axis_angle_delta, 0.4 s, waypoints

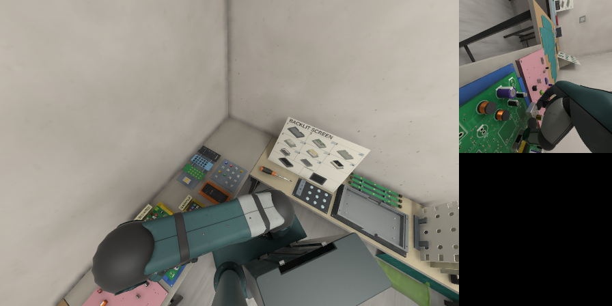R 71 464 844, 46 36 -81, -62 78 0, 11, tips 18 28 107, 18 64 108, 6 45 62. Base. Camera 6 151 1684, 51 -18 -84, -32 -95 0

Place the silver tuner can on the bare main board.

position: 0.0 0.0 -1.4; rotation: 0.38 -0.21 -0.90 0.1; gripper: 0.0; thumb: 0.0 0.3 -0.1; index: 0.1 -0.5 -0.2; middle: 0.0 0.0 0.0
base: 0.0 0.0 0.0
